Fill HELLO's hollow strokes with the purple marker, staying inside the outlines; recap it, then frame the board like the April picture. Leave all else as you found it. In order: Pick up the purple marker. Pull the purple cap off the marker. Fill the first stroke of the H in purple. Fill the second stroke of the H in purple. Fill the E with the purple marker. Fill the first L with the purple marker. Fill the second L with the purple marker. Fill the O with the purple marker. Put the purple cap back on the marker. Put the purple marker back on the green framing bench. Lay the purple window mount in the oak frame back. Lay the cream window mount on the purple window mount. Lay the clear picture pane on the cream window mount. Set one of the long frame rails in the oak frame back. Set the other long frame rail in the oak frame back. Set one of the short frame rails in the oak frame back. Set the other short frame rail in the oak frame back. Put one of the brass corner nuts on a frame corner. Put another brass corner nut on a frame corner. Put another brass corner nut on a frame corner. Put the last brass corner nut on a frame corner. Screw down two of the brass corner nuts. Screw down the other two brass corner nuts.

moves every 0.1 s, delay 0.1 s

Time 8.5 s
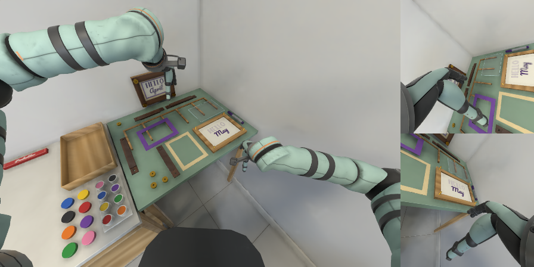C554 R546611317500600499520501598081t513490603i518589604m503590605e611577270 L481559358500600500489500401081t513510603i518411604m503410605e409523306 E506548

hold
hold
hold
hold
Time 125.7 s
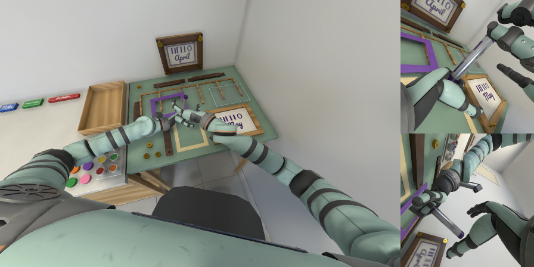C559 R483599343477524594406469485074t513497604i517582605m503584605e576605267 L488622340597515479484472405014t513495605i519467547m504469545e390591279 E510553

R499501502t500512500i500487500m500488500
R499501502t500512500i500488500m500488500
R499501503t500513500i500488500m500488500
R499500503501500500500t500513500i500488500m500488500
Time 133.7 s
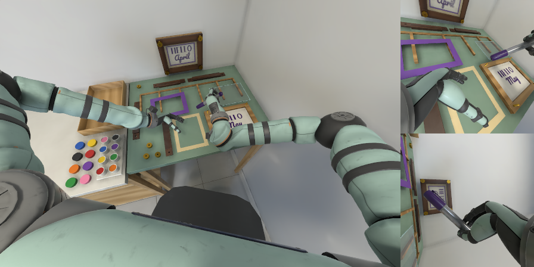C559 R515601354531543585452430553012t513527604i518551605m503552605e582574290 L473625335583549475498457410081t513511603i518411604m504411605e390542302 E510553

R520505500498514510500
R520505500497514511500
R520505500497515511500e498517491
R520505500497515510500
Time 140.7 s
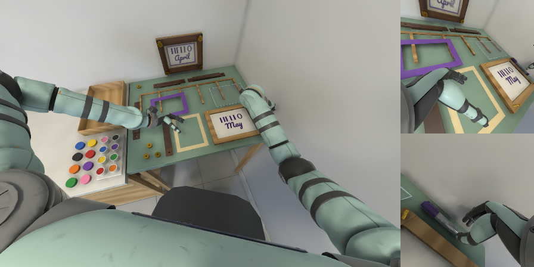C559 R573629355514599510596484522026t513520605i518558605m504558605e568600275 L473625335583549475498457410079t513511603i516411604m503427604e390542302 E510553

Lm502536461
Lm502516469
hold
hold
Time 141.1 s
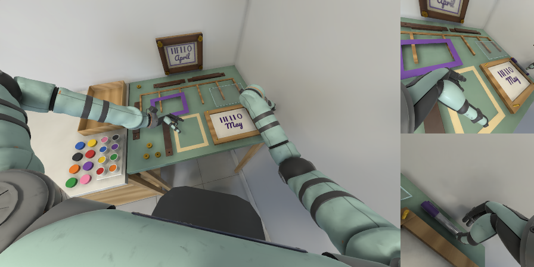C559 R573629355514599510596484522026t513520605i518558605m504558605e568600275 L473625335583549475498457410061t513511603i513411604m505463564e390542302 E510553

hold
R499484500500498500500e502496504 L491483512502507503500t500495501i499505501
R497471501499496500500e501494506 L481468526504514506500t500491500i499510499
R496469503499493501500e502492507 L475462530505517508500t500488495i500512494
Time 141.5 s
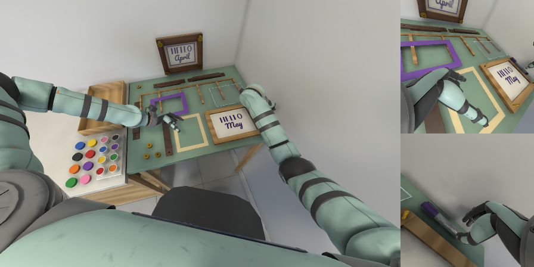C559 R572623356513599510596485525026t513520605i518558605m504558605e568599276 L469618341578554468490459409053t513506604i513417605m505463563e385542298 E510553

R497472505498491502500e505491508 L475464529505516508500t500487488i500513487
R499474507498490501500 L481474524506511510500t500488487i500510488
R499475508498489501500 L488486519508505514500t500489491i500510493
R499475508498489502500 L493497514509499516500t500491497i500506499
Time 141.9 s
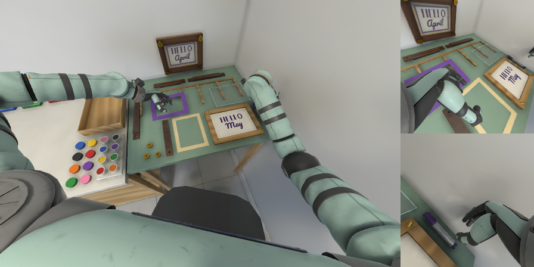C559 R571613359511599509592487537026t513520604i518558605m504558605e571595279 L460608351564566461481464409032t513492593i513431592m505463563e385538296 E510553

R499475507498489502500 L496504509509495515500t500499500i501502499m500500499
R498474507498489502500 L498507506510493515500t500498499i500502499
R498475507498489502500 L499509504510493515500t500500499i500502499
R498475507498489502500e508483510 L500510504509493515500t500496499i500505499m500500499
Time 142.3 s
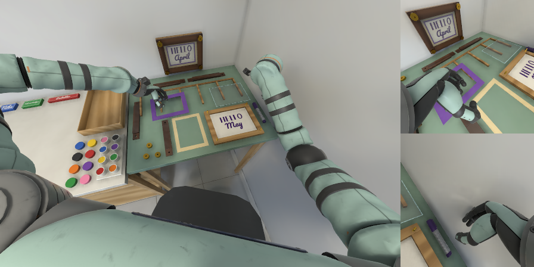C559 R570601363506600506583492555026t513520604i518558605m504558605e572590283 L457612356547585477497476403024t513486591i513436591m505463562e390530300 E510553

R498475507498489501500 L501511505509493515500t500499499i500502500m500500501
R498475507498489501500 L501511505510492515500m500500501
R499475507498489502500 L500511505510492515500t500497499i500503499m500500499
R499474507498489502500 L500510505510492514500t501499500i500500501m499500500
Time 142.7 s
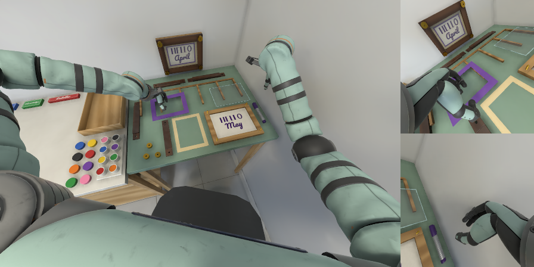C559 R569592366504600504574495567026t513520604i518558605m504558605e575583287 L457618359531595492510489401021t513485590i514439591m505463563e394534305 E510553

R498474507498489502500 L501511505510492514500t500498500i500503500m500500499
R498475507498489502500 L501514505510492515500i500499501m500500501
R499477507498489501500 L501517504510493514500t500500501i500499500
R500485503 L501521502507495510500
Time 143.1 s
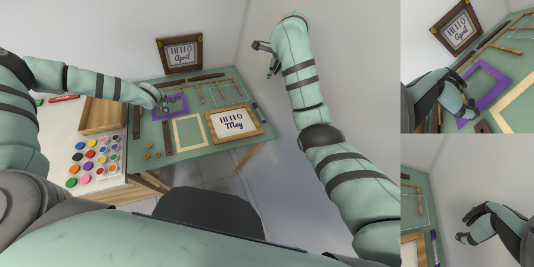C559 R568582370500600501562499578026t513520604i518558605m504558605e575575291 L456624362509599509522507403018t513482590i514440591m505463562e402541311 E510553

R499494500500498501500 L500523501504497506500e515518509
L500518499e511513506
R500498498 L500510499501499501500
L500504499
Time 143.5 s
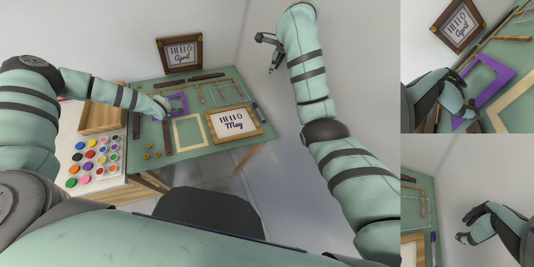C559 R567579371500600500559500581026t513520604i518558605m504558605e575574291 L456633363501599514525514404019t514483591i514439591m505463563e406546313 E510553

hold
hold
hold
hold
L499506498498501501500
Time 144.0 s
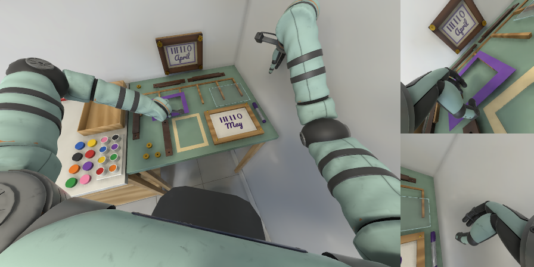C559 R567579371500600500559500581026t513520604i518558605m504558605e575574291 L456634363501599514525514404019t514483591i514439591m505463563e406547313 E510553

L498514498497501501500
L499515498498500500500
L500512499
L500506500
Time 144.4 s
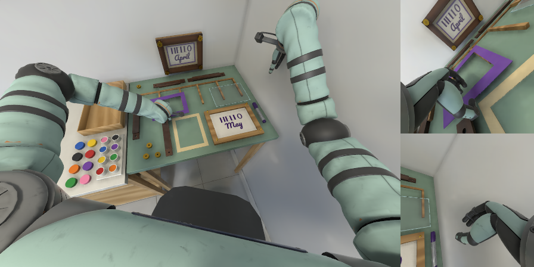C559 R567579371500600500559500581026t513520604i518558605m504558605e575574291 L455640363501599512525511404019t514483591i514439591m505463563e408551314 E510553

L500501499
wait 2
Lt500497500i500503500
Lt501495500i501505500
hold
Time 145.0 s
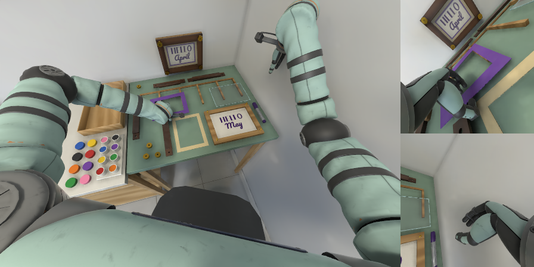C559 R567579371500600500559500581026t513520604i518558605m504558605e575574291 L455641363501599512525511404017t514482591i514440591m505463563e408551314 E510553

Li501505500
Lt500498499i500504500
Lt500498500
Li499500500
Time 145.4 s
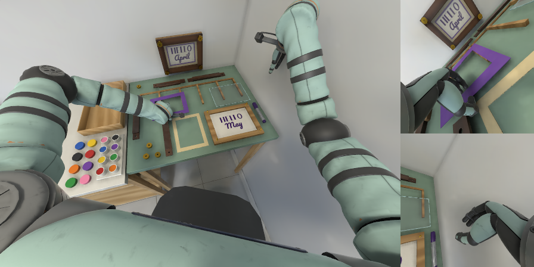C559 R567579371500600500559500581026t513520604i518558605m504558605e575574291 L455641363501599512525511404010t514477591i515446592m505463563e408551314 E510553

Lt500500499i500502499m500500499
Lm500500497
Lt500499499i501504499
Lm500500497
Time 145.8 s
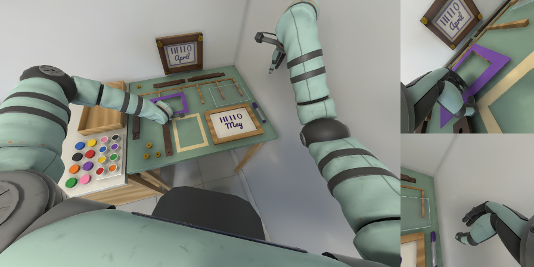C559 R567579371500600500559500581026t513520604i518558605m504558605e575574291 L455641363501599512525511404010t514478590i515446591m505463560e408551314 E510553

Lm500500497
hold
hold
L500498499
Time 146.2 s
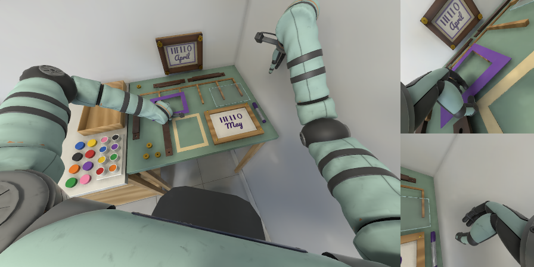C559 R567579371500600500559500581026t513520604i518558605m504558605e575574291 L455641363501599512525511404010t515477591i515446592m505463557e408551314 E510553

L500497499
hold
L501496499
L501494499
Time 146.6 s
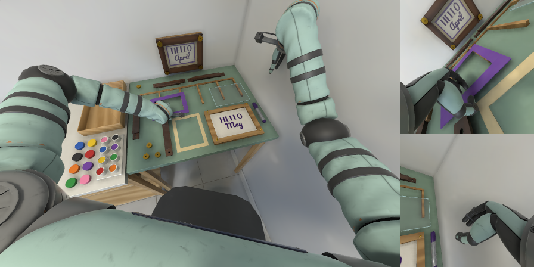C559 R567579371500600500559500581026t513520604i518558605m504558605e575574291 L455640363501599512525511404010t515477591i515446592m505463557e408551314 E510553

L500490499
L500476499e498483500
L502463498
L512463494499500500500
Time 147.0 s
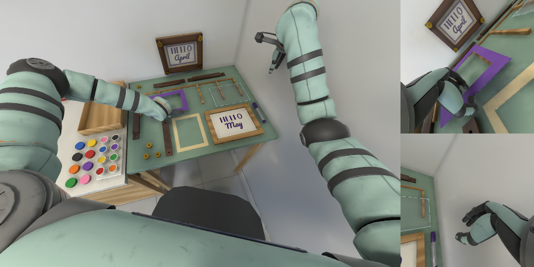C559 R567579371500600500559500581026t513520604i518558605m504558605e575574291 L456629362501599512525511404010t515477590i515446592m505463557e406544313 E510553

L524470491499500499500
L534482488
L540493486499500499500e527501512
L542498485e533503513
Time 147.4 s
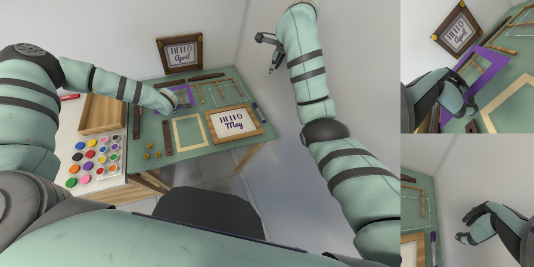C559 R567580371500600500559500581026t513520604i518558605m504558605e575574291 L469623358502599510525510404010t515477590i515446592m505463557e413541316 E510553

L542499485499501499500e535505512
L542499484e534506510
L542498484499500498500e535507508
L542498485e535506506
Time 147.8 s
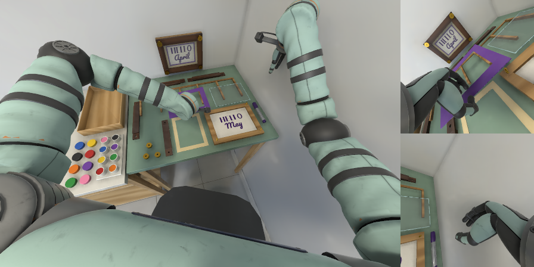C559 R567579371500600500559500581026t513520604i518558605m504558605e575574291 L487623352504600509524508403010t515477590i515446592m505463557e427543320 E510553

L541498484499501499500e536506504
L541498484499501499500e536506502
L542499485500501498500e537507500
L541499485500501498500
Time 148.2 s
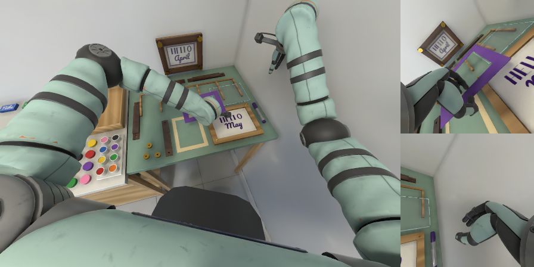C559 R567580371500600500559500581026t513520604i518558605m504558605e575575291 L508624345506600508523506403010t515477590i515446592m505463557e444545322 E510553

L541498484
L541498485499500499500
L541498485499500498500
L541498484
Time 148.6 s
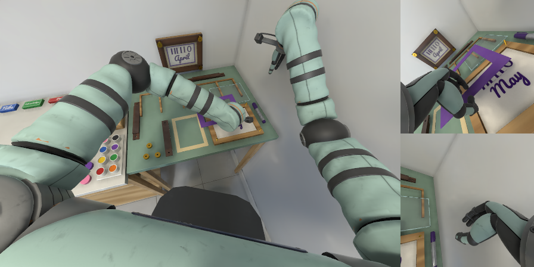C559 R567580371500600500559500581026t513520604i518558605m504558605e575575291 L524624339507600507523505403010t515477590i515446592m505463557e460548319 E510553

L539500485500501498500
L529506489
L517512493
L509511495499500499500
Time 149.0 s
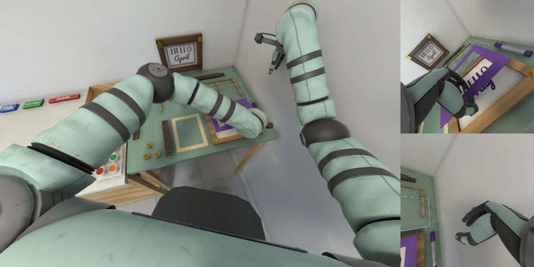C559 R567580371499600500559500581026t513520604i518558605m504558605e575575292 L537627334508599506523504403010t515477590i515446592m505463557e471553315 E510553

L505506497
hold
hold
hold
L499499499
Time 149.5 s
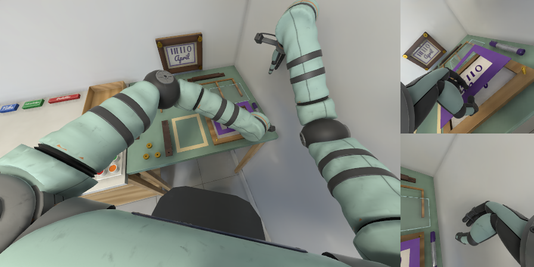C559 R567580371500600500559500581026t513520604i518558605m504558605e575575291 L539629334509599505523503403010t515477590i515446592m505463557e473555314 E510553

hold
hold
L499498499
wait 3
L498498499
hold
L498498500
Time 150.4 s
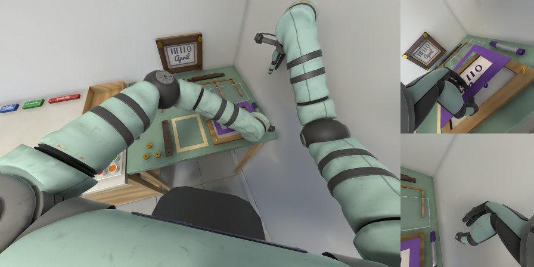C559 R567580371500600500559500581026t513520604i518558605m504558605e575575291 L539629334509599505523503403010t515477590i515446592m505463557e472555314 E510553

hold
hold
hold
L500508498500500502500
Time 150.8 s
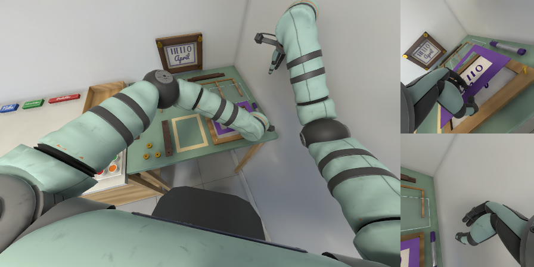C559 R567580371500600500559500581026t513520604i518558605m504558605e575575291 L539629334509599505523503403010t515477590i515446592m505463557e472555314 E510553

L501516497498501504500
L501517497498501504500
L500514498498500503500
L498509499499500501500
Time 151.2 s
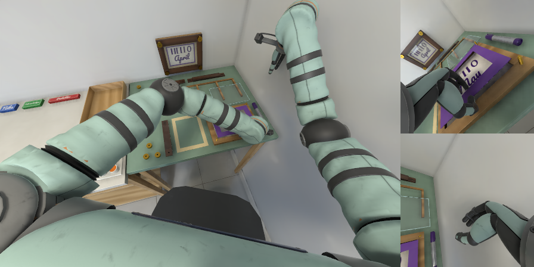C559 R567580371500600500559500581026t513520604i518558605m504558605e575575291 L539636333503600502522502403010t515477590i515446592m505463557e475560311 E510553

L496504500
L495501501500500499500
L495499501
L496499501499500501500
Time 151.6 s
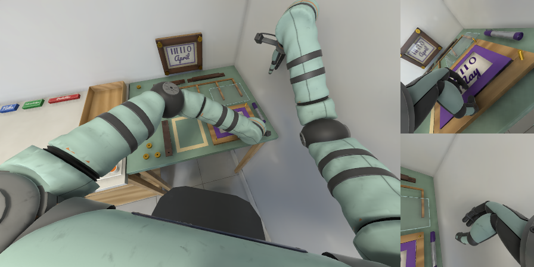C559 R567580371499600500559500581026t513520604i518558605m504558605e575575291 L538638334504600502522501402010t515477591i515446592m505463557e474561312 E510553

L498500500498500503500
hold
hold
L500498499
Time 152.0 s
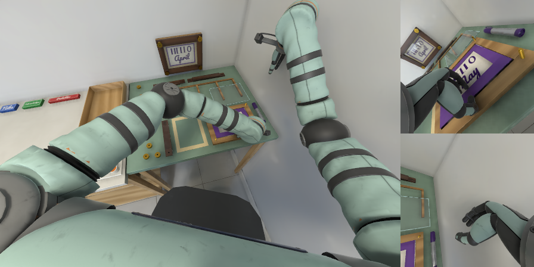C559 R567580371500600500559500581026t513520604i518558605m504558605e575575291 L538638334501600500522500402010t515477591i515446592m505463557e475561311 E510553

hold
Lt500499500
Lt500499500i500501500
Lt500501500i500499500
Lt500502500i500498500
Lt500503500i500497500
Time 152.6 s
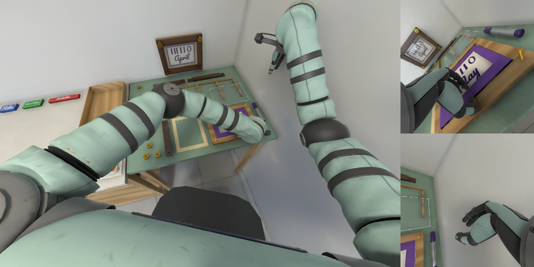C559 R567580371500600500559500581026t513520604i518558605m504558605e575575291 L538638334501600500522500402010t515478591i515446592m505463557e475561311 E510553

Lt499505500i499494500m500500501
Lt499503500m500500503
Lm500500504
hold
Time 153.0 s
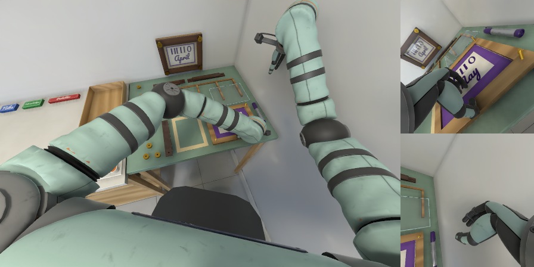C559 R567580371500600500559500581026t513520604i518558605m504558605e575575291 L538638334501600500522500402018t514482591i514440592m505463559e475561311 E510553

Lm500500502
hold
Lm500500501
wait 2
L498498500
L498498501
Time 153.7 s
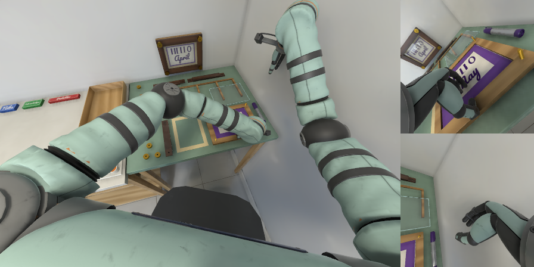C559 R567580371500600500559500581026t513520604i518558605m504558605e575575291 L537638334501600500522500402018t514482591i514440592m505463562e475561311 E510553

L499496501
L499492500
L499486499e501490503
L499483499
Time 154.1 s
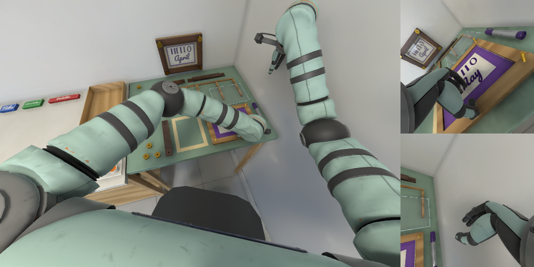C559 R567580371500600500559500581026t513520604i518558605m504558605e575574291 L538634334501600500522500402018t514482591i514440592m505463562e475559312 E510553

L499488499
L499494499
hold
hold
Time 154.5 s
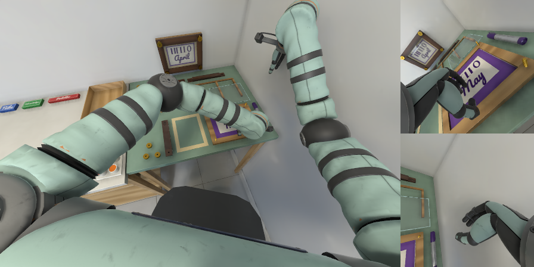C559 R567580371500600500559500581026t513520604i518558605m504558605e575574291 L537632334501600500522500402018t514482591i514440592m505463562e474556313 E510553

L499498499
hold
L498496499500501500500t500498500i500502500
L494485499500504500500t500497499i500503499m500500499
L488476499501507500500t500498500i500502500m500500501
L480482499501512500500t500498499i500502499m500500499
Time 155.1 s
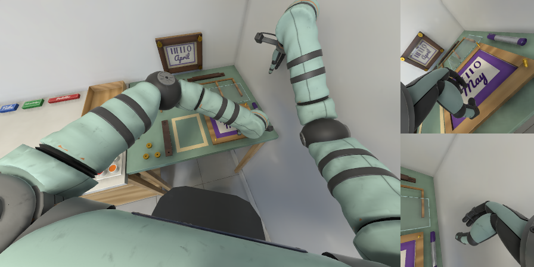C559 R567580371499600500559500581026t513520604i518558605m504558605e575574291 L536628334501600500518500402015t514480590i514442592m505463562e470552315 E510553

L475492500500516500500t500499500i500499500m500500501
L473498500500517500500i500499500
L472499499501517500500t500501500i500499500
L473499499501517500500
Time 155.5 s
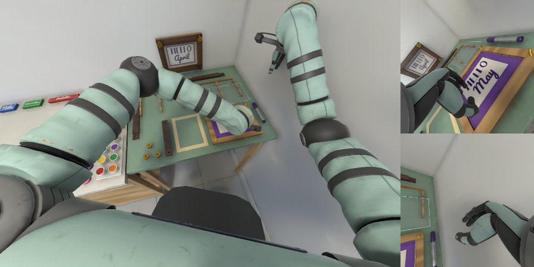C559 R567580371500600500559500581026t513520604i518558605m504558605e575574291 L524625335502600502491502400014t514479590i514441592m505463563e454549320 E510553

L473499499500517500500
L473499499500517500500
L473499499500517500500e463494501
L473499499500517500500e464492499
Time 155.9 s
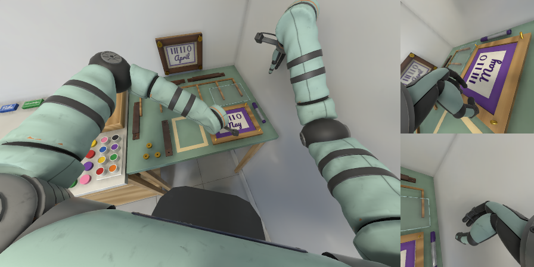C559 R567580371500600500559500581026t513520604i518558605m504558605e575575291 L514625335502600502468502405015t514480590i514441591m505463563e437547322 E510553

L474499500501517500500e464492497
L474498500501517499500
L474499499500517499500
L474499499500517500500
